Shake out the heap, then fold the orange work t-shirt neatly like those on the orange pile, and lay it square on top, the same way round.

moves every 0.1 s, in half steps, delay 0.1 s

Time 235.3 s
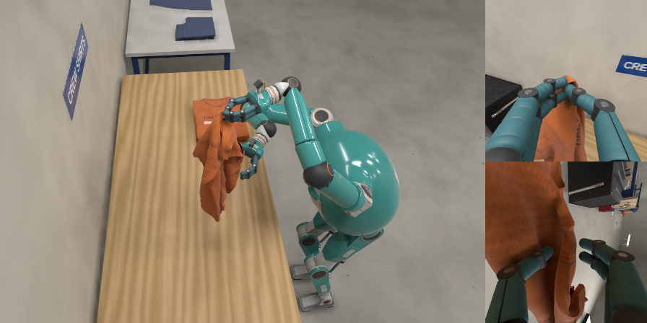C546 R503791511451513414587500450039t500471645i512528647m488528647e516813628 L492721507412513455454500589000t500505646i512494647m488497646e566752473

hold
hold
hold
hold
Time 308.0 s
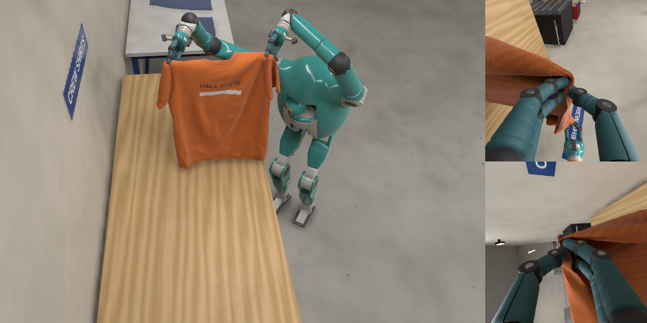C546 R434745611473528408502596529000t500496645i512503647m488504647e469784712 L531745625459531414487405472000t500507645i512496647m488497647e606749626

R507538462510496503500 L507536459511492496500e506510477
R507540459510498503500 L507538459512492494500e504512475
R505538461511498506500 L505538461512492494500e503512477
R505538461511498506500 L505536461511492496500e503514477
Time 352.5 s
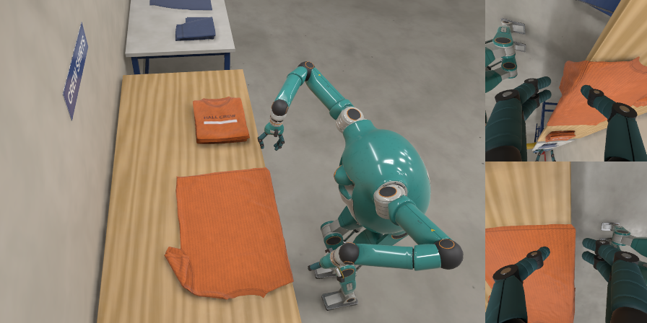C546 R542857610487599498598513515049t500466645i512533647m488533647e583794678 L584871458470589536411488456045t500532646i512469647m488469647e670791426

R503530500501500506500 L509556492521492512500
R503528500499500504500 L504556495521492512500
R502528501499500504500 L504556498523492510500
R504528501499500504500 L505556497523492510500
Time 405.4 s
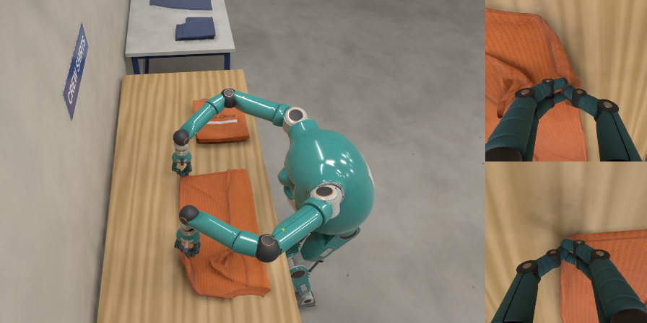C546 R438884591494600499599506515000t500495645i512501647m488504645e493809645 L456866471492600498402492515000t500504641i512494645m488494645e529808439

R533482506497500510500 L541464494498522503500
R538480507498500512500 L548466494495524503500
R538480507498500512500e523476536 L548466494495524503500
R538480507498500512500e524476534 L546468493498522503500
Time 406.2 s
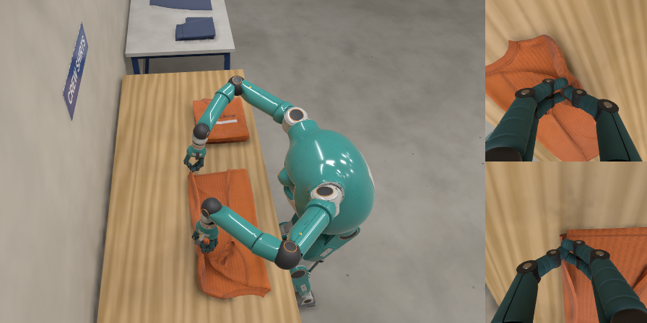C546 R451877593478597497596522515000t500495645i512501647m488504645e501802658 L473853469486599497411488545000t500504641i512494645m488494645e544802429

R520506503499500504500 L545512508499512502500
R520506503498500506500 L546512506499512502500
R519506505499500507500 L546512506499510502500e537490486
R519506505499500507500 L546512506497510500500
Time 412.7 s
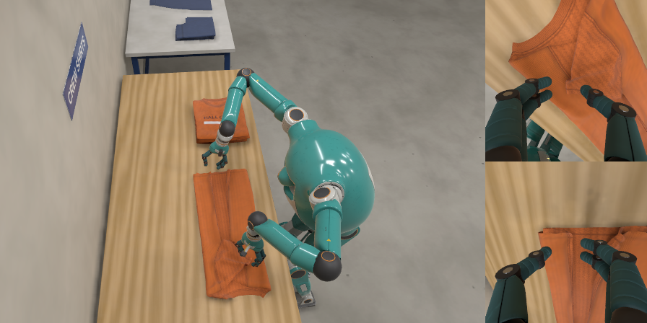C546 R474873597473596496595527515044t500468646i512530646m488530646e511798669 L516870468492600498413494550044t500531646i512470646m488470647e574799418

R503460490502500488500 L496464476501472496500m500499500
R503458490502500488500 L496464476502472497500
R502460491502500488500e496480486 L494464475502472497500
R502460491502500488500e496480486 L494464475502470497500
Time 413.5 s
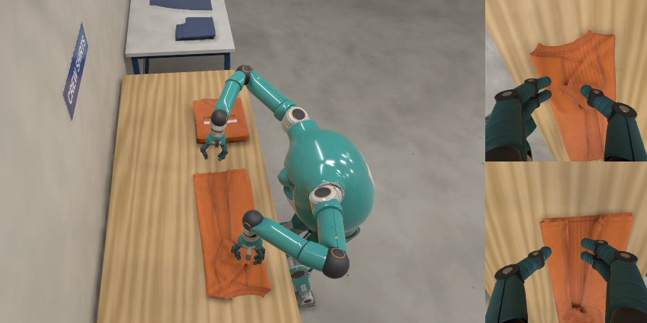C546 R476856593489599498598511516045t500468646i512530646m488530646e510792664 L514855458497600499401497511045t500531646i512469646m488470647e578796419

R502462491503500487500 L495466478501470498500
R502460491503500487500 L494464475501472498500
R502462491503502490500 L496466476502474497500
R502476494 L498480486501484498500
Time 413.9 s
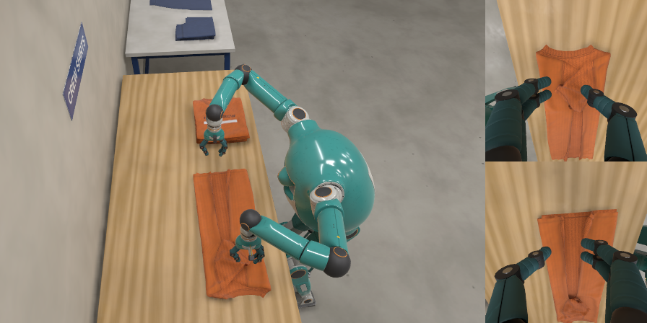C546 R477848591498600500599502516045t500468646i512530646m488530646e508789661 L513847453500600500401500490045t500531646i512469646m488470647e579795419

R501492498500500497500 L498494496500494500500
hold
R499502502500500500500
R500502500
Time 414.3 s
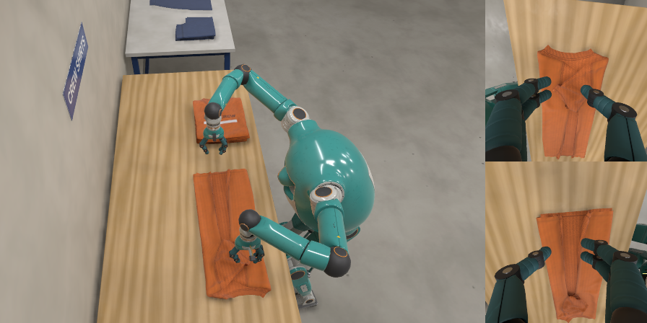C546 R477846591500600500599500515045t500468646i512530646m488530646e507788659 L512846452500600500401500485045t500531646i512469646m488470647e579794419

B499503507
B499507518
B499512531
B498517543
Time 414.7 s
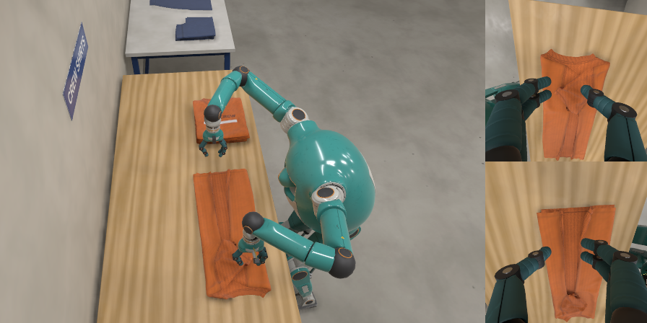C546 R476846585500600500598500519045t500468646i512530646m488530646e505788656 L517846448500600500402500481045t500531646i512469646m488470647e583794417

B497521554
B496524563
B496527570
B495529574
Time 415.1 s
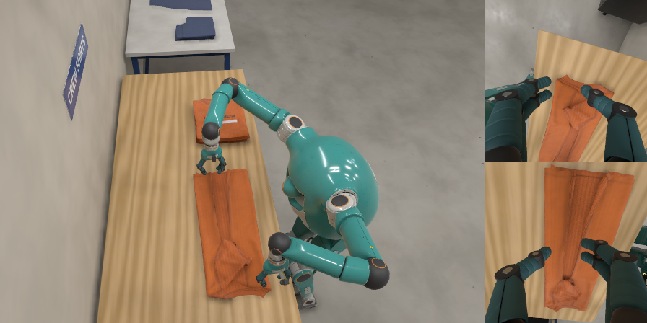C546 R477846551500600500593500538045t500468646i512530646m488530646e491788624 L543846424500600500407500462045t500531646i512469646m488470647e616794407

B495530576
B495530576
L502498501 B495529574
B496526570
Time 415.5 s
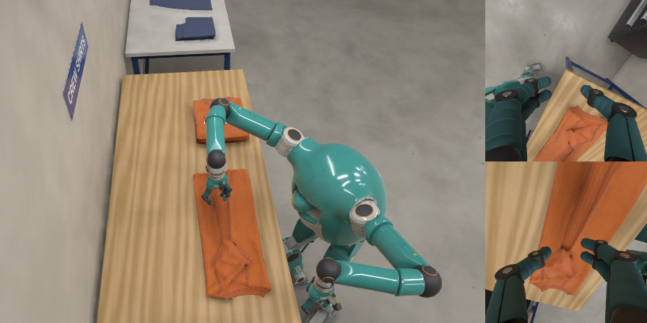C546 R485846516500600500583500555045t500468646i512530646m488530646e484788596 L575846405500600500417500445045t500531646i512469646m488470647e645794404

B496524563
B497521554
B498517543
B498512531
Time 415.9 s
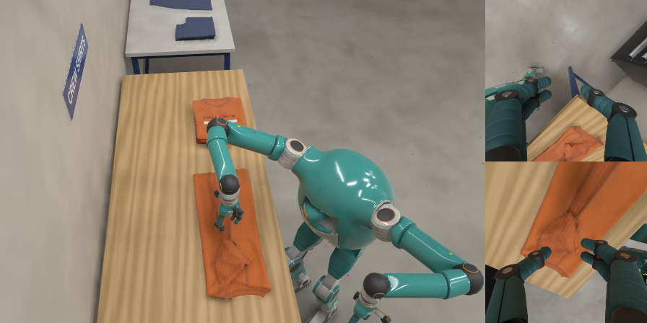C546 R498846488500600500572500569045t500468646i512530646m488530646e482788564 L606846395500600500428500431045t500531646i512469646m488470647e677794406

B499507519
hold
hold
hold
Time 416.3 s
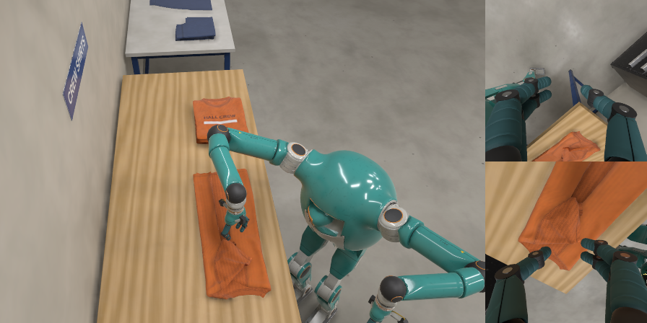C546 R502846481500600500569500573045t500468646i512530646m488530646e483788554 L615846393500600500431500427045t500531646i512469646m488470647e688794408

hold
hold
R498504496500498500500t500498500i500503500m500503500 L492504507500508500500t500503500i500498500m500497500
R495506491500494500500 L480506512500514500500
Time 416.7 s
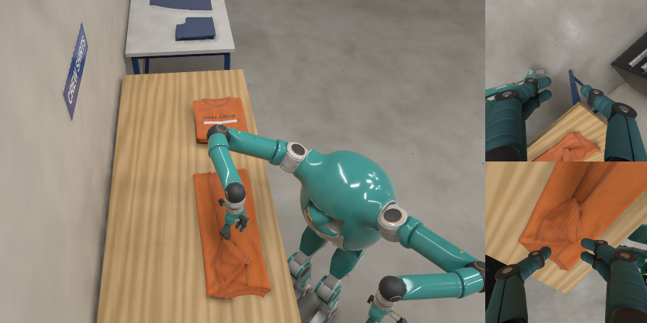C546 R501846481500600500569500573045t500468646i512530646m488530646e483788554 L614846393500600500431500428045t500531646i512469646m488469647e687794408

R493510489503492500500t500498500 L475508516502518501500i500498500m500498500
R493510487503492500500 L474510517500520503500
R494510485501490498500 L472510519500522503500
R494510485500490500500 L469510519500524503500
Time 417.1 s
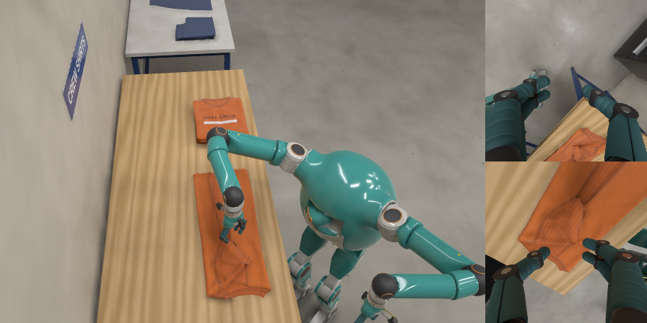C546 R500848478500600501564499577049t500466645i512533646m488533646e483789551 L609848397499600501421499438049t500534646i512468646m488467647e684795406

R491512485502490501500 L467512520500526503500
R490512484503488500500 L465514521502528501500
R491512483501488498500 L464514523502528501500
R492514481501488498500 L462512526500530503500
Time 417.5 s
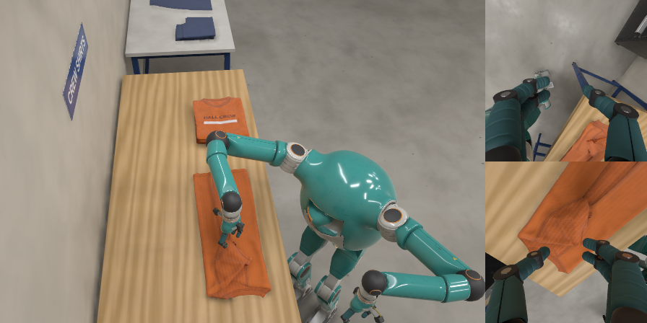C546 R498851475501600502557498582050t500466645i512533646m488533646e482791547 L601851402498600502410499457050t500534646i512467646m488467647e677798401

R491514480502488501500 L460514527500532503500
R489514481502486501500 L459514526500532503500
R489516481503486500500 L458514528500532503500
R488516480503486500500 L456516529500534503500
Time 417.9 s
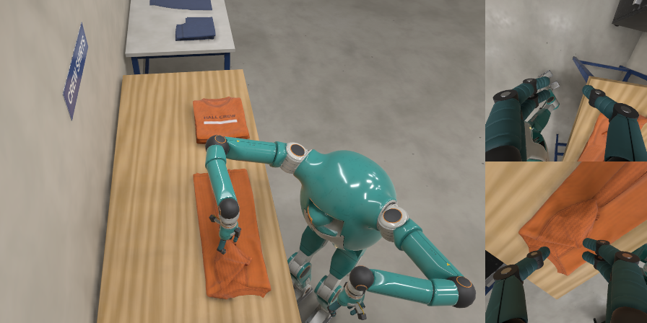C546 R496854470500600504548496588050t500466645i512533646m488533646e482793542 L592854408496600503402497480050t500534646i512467646m488467647e668801397

R489516479503486500500 L456516529500534503500e457510484
R489514479501486498500 L455516528500534503500e454508487
R489516479501486498500 L455516528500536503500
R487516477503486500500 L454516530500536503500
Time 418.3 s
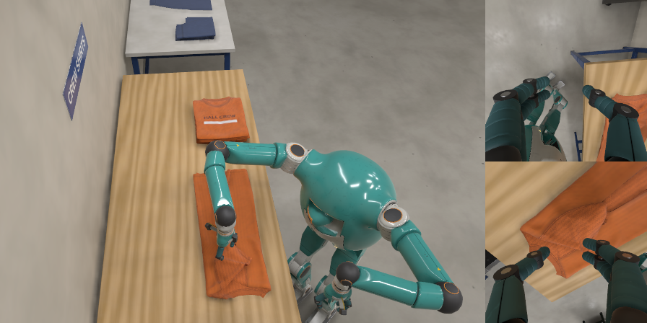C546 R494856466501600505540495592050t500466645i512533646m488533646e483795538 L584857414495600504400495503050t500534646i512467646m488467647e661803395

R489518476503484500500 L454518530500536503500
R489516476502484501500 L454516530500536503500
R489516479502484501500 L454516530500536503500
R489516479501484498500 L452516531500536503500
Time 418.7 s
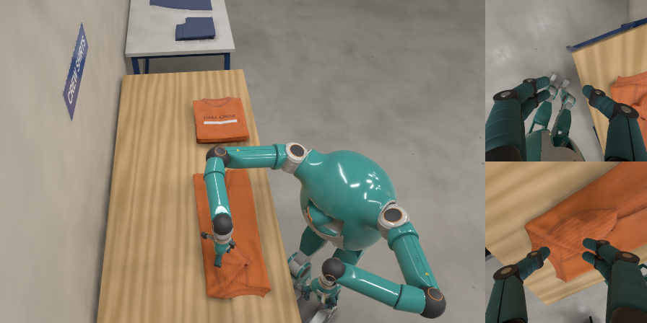C546 R491861461500600508527493596050t500466645i512533646m488533646e484798531 L573861421495600506406493533050t500534646i512467646m488467647e646808393

R489516479501486498500 L452516531502538504500
R487516477503486500500 L454516530502538504500
R487514477503486500500 L456516529500536503500
R489516479503486500500 L456516529500534503500
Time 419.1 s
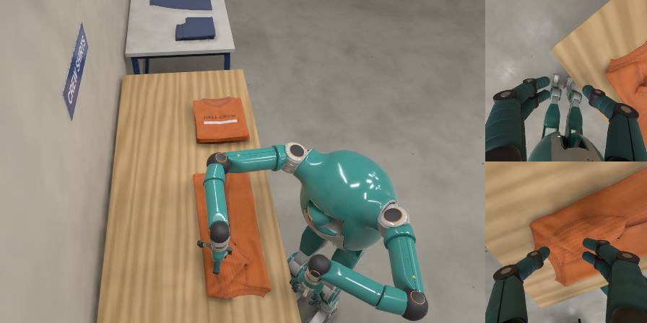C546 R488864456500600510517491598050t500466645i512533646m488533646e485801525 L563864428495599509419491558050t500534646i512467646m488467647e634812393

R491516480502486501500 L455516528500534503500
R491516480502486501500 L456516529500534503500
R489514479501486498500 L456514529500534503500e451508510
R491514480501486498500 L459514526500532503500e454506512
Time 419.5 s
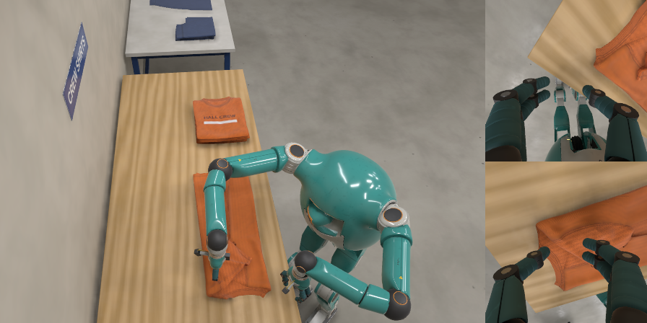C546 R486867452499599511508489599050t500466645i512533646m488533646e486802521 L555867434495599510434489574050t500534646i512467646m488467647e626815394

R489514481503486500500 L459514526500530503500
R491512480502488501500 L462512526500530503500
R491516483502488501500 L465516525500530503500
R492512484500488500500 L465512521500528503500
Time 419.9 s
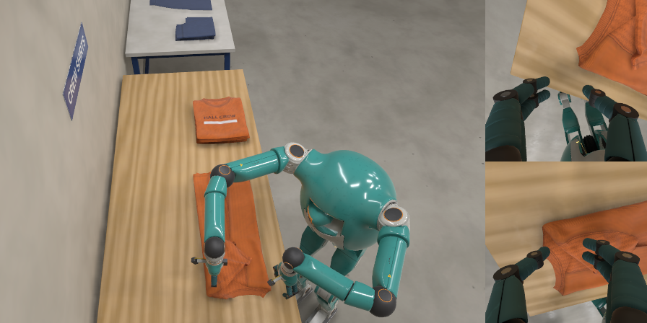C546 R484870448499599512498488599050t500466645i512533646m488533646e488805516 L546870440496599512453488587050t500534646i512467646m488467647e615817398

R492510484501490498500 L465512521500526503500
R492510484501490498500 L468510521500524503500
R493510487502490501500 L471510520500522503500
R493510489502492501500 L474508517502520501500
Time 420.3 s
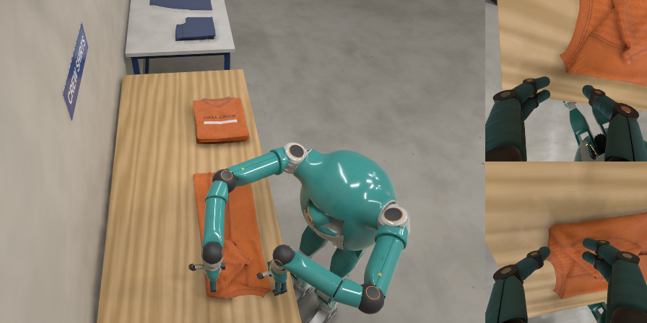C546 R482873444499599513490487599050t500466645i512533646m488533646e490807511 L539873444497599513471487595050t500534646i512467646m488467647e608819401

R494508488501492498500 L476508514500518500500
R496508489501492498500 L479508514499516502500
R498504493 L488504508500510503500
L496502502
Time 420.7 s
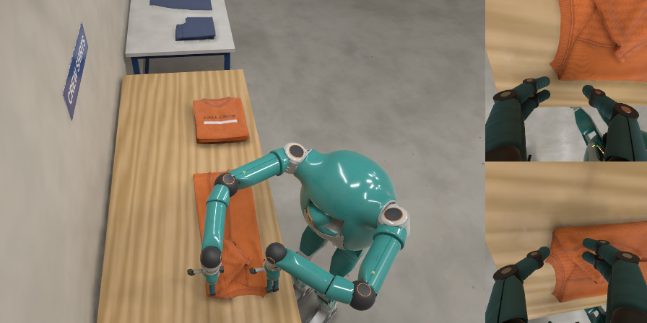C546 R481874442498599514484486598050t500466645i512533646m488533646e492809508 L534874448498599514484486598050t500534646i512467646m488467647e602820405

L500500500500500500500
hold
hold
hold
R499500502
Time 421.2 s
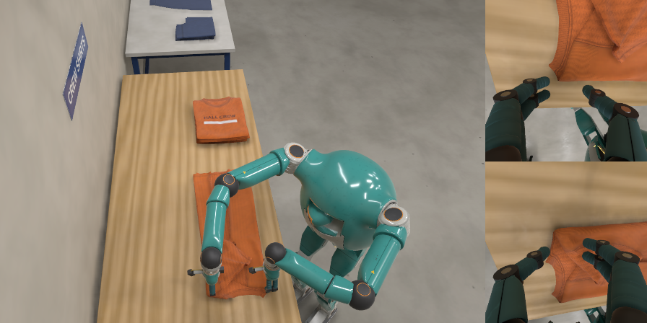C546 R481874442498599514484486598050t500466645i512533646m488533646e492809508 L534874448498599514484486598050t500534646i512467646m488467647e601820405

hold
hold
R500500500
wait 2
R501524496t500502500i500499500m500499500 L499524494t500497500i500502500m500502500
R505548491502500501500t500507499i500496500m500495500 L499548492t500493498i500504499m500505499
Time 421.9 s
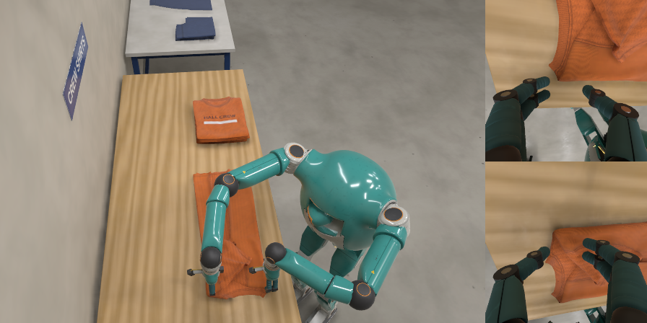C546 R481874442498599514484486598050t500466645i512533646m488533646e492809508 L534874448498599514484486598050t500534646i512467646m488467647e602820405

R504560488t500503500i500498500m500498500 L500560490498500499500t500497500i500502500m500502500
R503552490t500507498i500494499m500494499 L500552490t500501500
R501538496t500497500i500500501m500501500 L499538494i500499501
R501524498i500501500 L500524497m500499500
